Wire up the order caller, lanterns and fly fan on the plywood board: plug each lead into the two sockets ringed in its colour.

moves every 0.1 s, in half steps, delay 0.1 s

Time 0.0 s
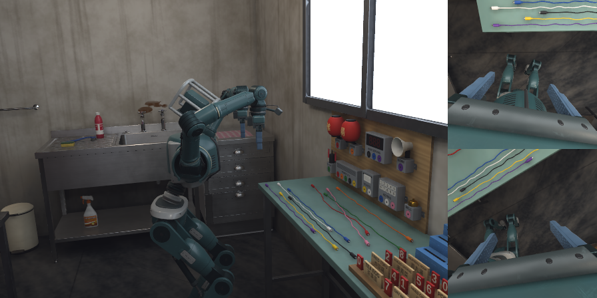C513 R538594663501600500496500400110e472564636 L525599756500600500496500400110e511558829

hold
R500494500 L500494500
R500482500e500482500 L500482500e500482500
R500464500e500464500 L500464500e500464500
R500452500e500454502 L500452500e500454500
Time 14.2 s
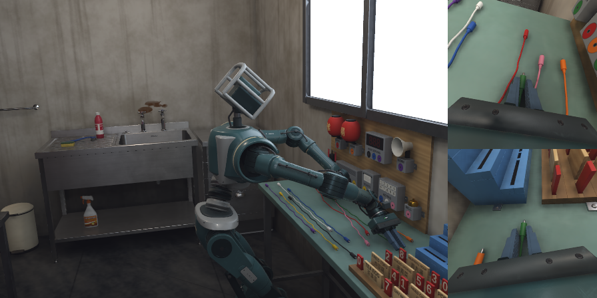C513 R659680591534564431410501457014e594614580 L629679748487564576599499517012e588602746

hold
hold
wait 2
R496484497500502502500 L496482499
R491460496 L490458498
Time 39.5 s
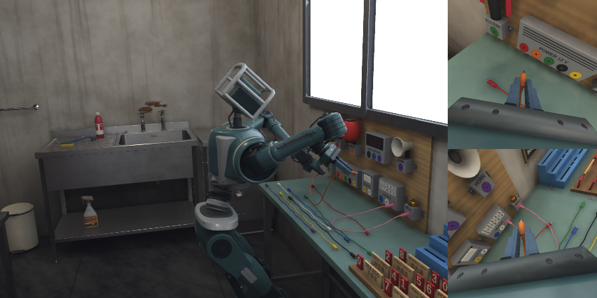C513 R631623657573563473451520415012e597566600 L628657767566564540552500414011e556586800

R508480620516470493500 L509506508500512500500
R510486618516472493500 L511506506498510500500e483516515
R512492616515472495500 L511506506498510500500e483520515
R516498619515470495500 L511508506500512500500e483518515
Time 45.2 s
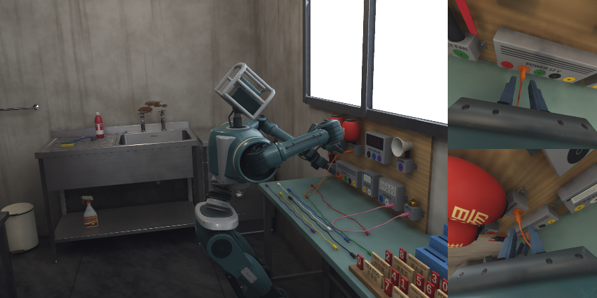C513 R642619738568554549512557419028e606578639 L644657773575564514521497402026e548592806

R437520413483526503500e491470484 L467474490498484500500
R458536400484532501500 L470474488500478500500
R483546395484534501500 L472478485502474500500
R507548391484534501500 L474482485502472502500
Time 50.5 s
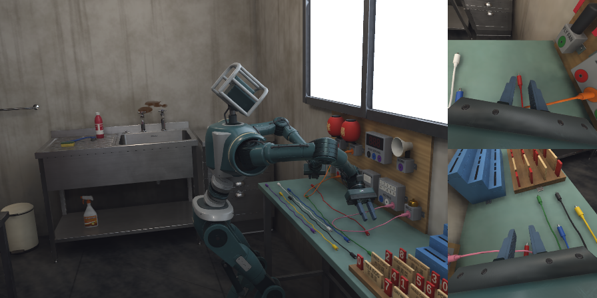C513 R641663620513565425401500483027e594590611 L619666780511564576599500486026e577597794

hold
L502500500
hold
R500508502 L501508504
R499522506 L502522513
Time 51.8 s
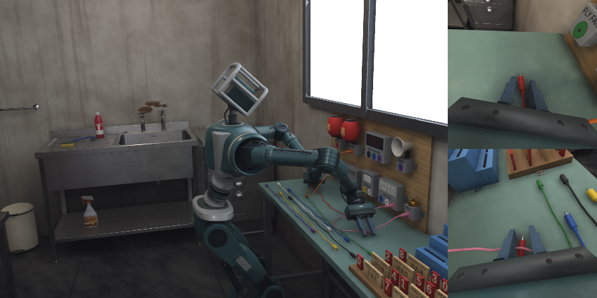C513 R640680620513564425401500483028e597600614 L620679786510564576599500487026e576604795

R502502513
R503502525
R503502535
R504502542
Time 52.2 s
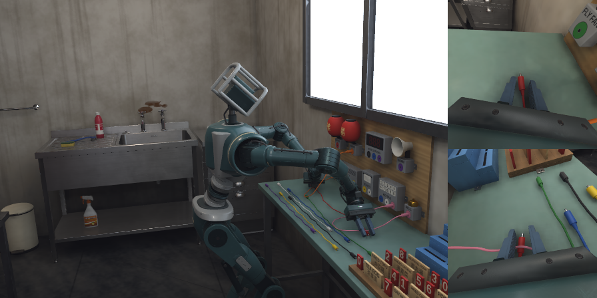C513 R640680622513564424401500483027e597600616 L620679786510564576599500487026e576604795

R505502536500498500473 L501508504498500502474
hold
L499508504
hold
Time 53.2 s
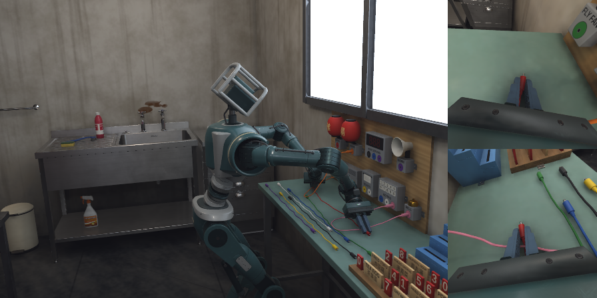C513 R641680628513564424401500483011e600601620 L621679787511564576599499487011e576604795

R454452497500490500500 L440460482500506500500
R438446496500488500500 L419454476500508500500
R429444498500484500500 L407456473500512500500
R433446501500484502500 L405460473502512500500e495456505
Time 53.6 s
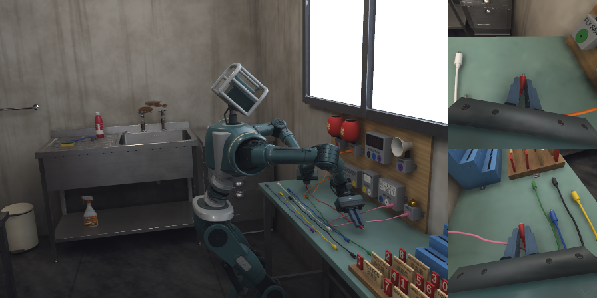C513 R632672628519565426403501476012e595595612 L609673783514565575598500482011e574599800

R437442508500482502500 L403462475500512502500e497440493
R443438519502482500500 L409462478499512504500e498440489
R461430541504480501500 L433462487495510505500e489454502
R484424562507480504500 L467460493493508507500
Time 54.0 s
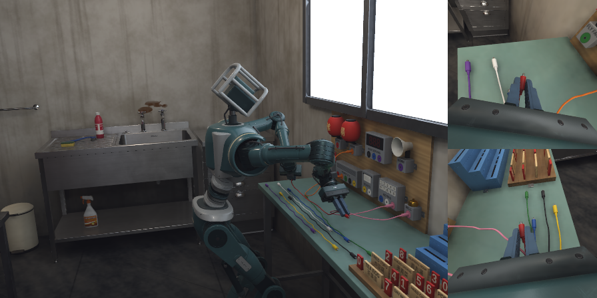C513 R618659630529565430407501462012e588589603 L589665778521565573596500472011e573589801

R497428577511482504500 L494464499490506508500
R504430584511482504500e513446537 L510462500490506508500
R507434587512480502500e511432549 L518462504491506506500
R506436591512478500500e503422556 L522462504491508506500
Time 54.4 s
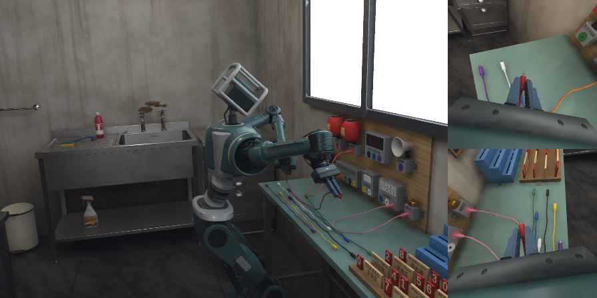C513 R616643645537571440414502449012e589580608 L586656777522571567594503466011e568581805

R502444594512476500500e503436556 L524460505491510504500
R499450600512476500500e508454555 L527456505491512502500
R496460603511474498500e511468557 L531456508492514500500
R493468607511472496500e513474560 L533456511494516499500
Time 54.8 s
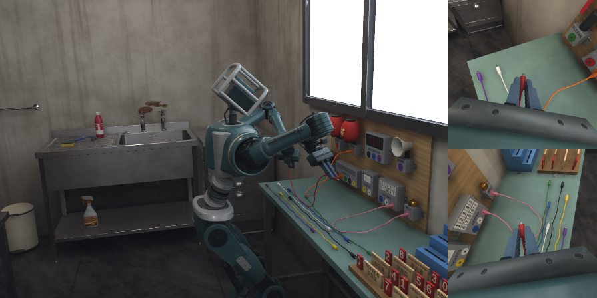C513 R616631666546576454424507435012e591566620 L591648778524576560591503460011e561575811

R489478608511470494500e514480564 L536454511495520495500
R486486611512468492500e513484570 L540452514495522493500
R484498613510468490500 L540454516494524491500
R482506611510470490500 L541456518494524491500
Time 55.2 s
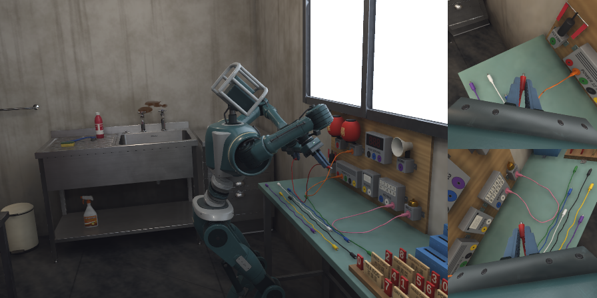C513 R614625689558576471441515421012e593561635 L599638780534578553585499447011e553571817

R480512612512468490500 L543458521492526488500e451514541
R482516611512470490500 L543462521490526488500
R484524611514470491500 L543468521488528487500
R490530612514470491500 L545470521486528487500
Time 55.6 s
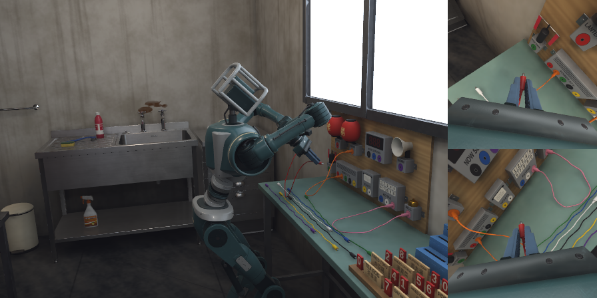C513 R609627713568573491461526412012e596562652 L607629785549577540573489432011e543573826

R497536607514470491500 L543474519486528487500
R506542605514470491500 L544476515485528485500
R517546601516470493500 L547482511485528485500
R526550595515472495500e509540536 L546488507484526487500
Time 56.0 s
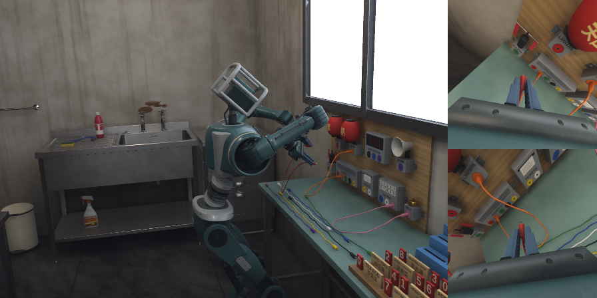C513 R608634734572569511480536409012e597568667 L616623789561576523558477422011e532579833

R539552591515474497500 L547494501482524486500
R548554587515474497500 L545498497482524486500
R557554581515476497500 L544502494482520486500
R563552572513480496500 L542502492484516487500
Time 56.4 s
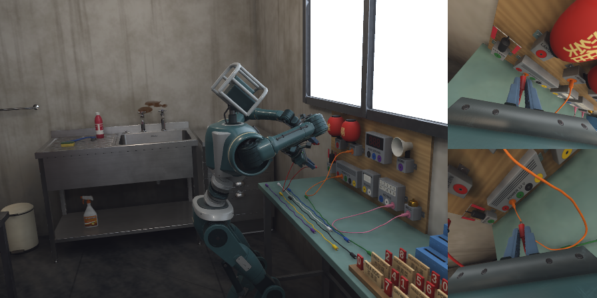C513 R615646758569563535501547412012e599578674 L627621790572569499537461416011e528584836

R569550565511486496500 L542504492484514487500
R575548562509488496500 L544506493485512485500
R580546559509492496500e497566526 L544508493487508485500
R581542553507496493500e491568533 L542510492487504485500e517508495
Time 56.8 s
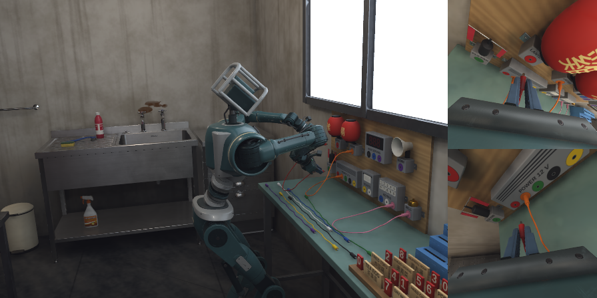C513 R629656773566558548513554417012e600591680 L636622788578560483523448418011e529587836

R568532540505500493500 L534508494488502487500
R551522529503502495500 L525504497492502490500
R528512512503502496500 L513502498
R514504501
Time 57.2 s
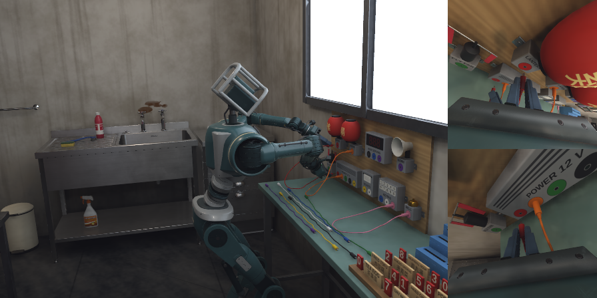C513 R643664783567553551516557419012e597603687 L644624787582551476515439422011e533589835

hold
hold
hold
hold
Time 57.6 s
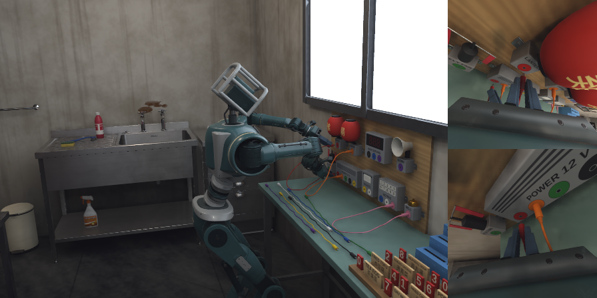C513 R645664783568552551516558420012e597604687 L645624787583551476515439422011e533590835

hold
R508500500 L508500502500498500500
R518502502 L518502504
R518502504 L520502504
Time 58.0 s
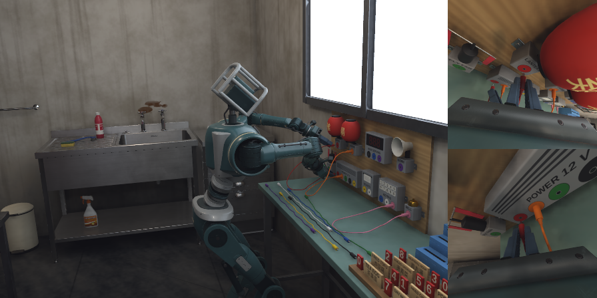C513 R646664783568552551516557420012e597604687 L646624787583551477516439422011e534589835

R516500503 L516500503
R516500501 L514500503
R520500500 L515500505
R527498499500502498500 L519500506500498498500
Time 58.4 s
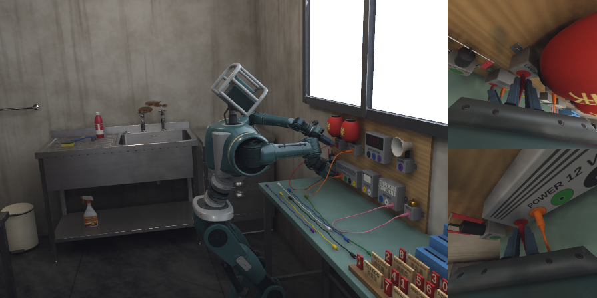C513 R649664784567553552516558420011e596605688 L649624788583551477516439422011e536589834

R535498497501502496500 L525500509
R539498498 L527500509501498496500
R538496495 L528500512501496496500
R540496496499504494500
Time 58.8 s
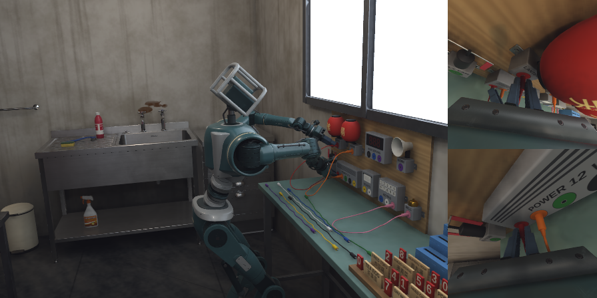C513 R650664784566553552516558420012e596606689 L650624788583551477516439422011e538589833

hold
hold
R532496494 L516498509
R524496494 L513498509
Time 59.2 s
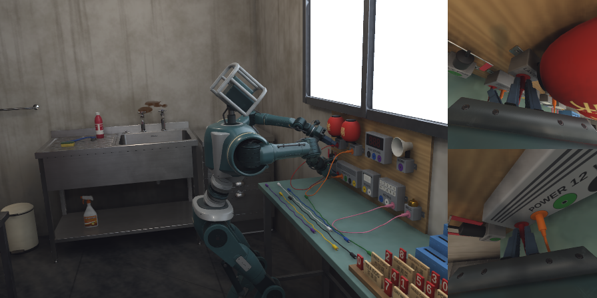C513 R650664784566554552517557420012e596606689 L650624788583551477516439422011e538589833

R519498496 L511500506500498498500
R515502497501504496500 L509502504
R506502499500502498500 L504502501500500498500
R496502499 L498500500500500500500
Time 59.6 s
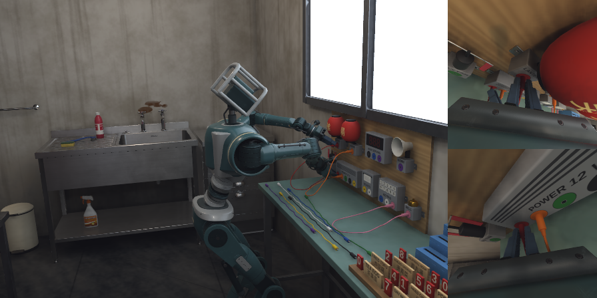C513 R650664784567553552516558420012e596606689 L650624788583551477516439422011e538589833

R494502501 L496500499
hold
R494500501500500502500
hold
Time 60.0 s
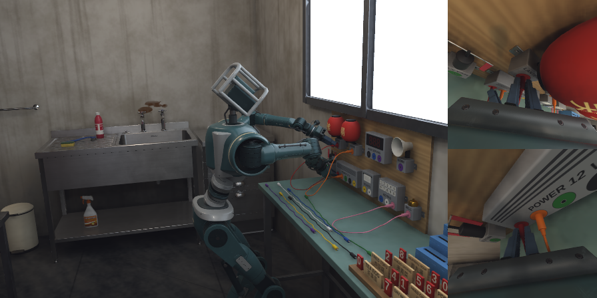C513 R650664784568552551516557420011e596606689 L650624788583551477516439422011e538589833

hold
R496502501500498502513 L498500500500502502512
L500500500
R498500502 L500500500500500500500
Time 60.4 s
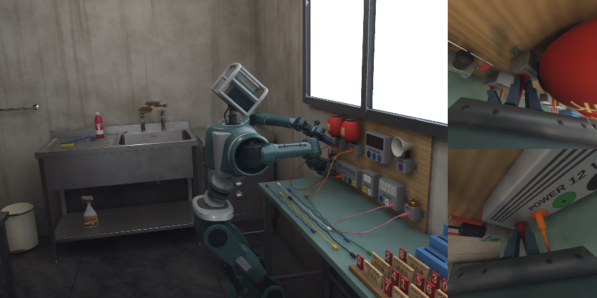C513 R650665784567553552516557420017e596605689 L650624788582551476516439422016e538589833

R498498498 L498500502
R486490489 L483490505
R470478478498502500500 L466480507
R449462461496508499500 L459476510504500503500
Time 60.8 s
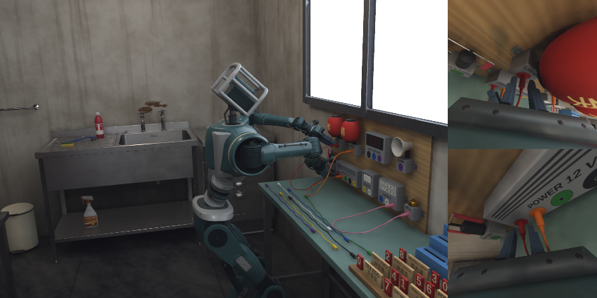C513 R648663782567553551516557420024e597604688 L648622789583551477516439422023e536589834

R431452448494514499497 L460478508505498505516
R425450436490518500500e507436475 L463484503507496505500
R428452433487520502500e500434482 L466490497509496506500
R431454427487522502500 L466494495509494506500
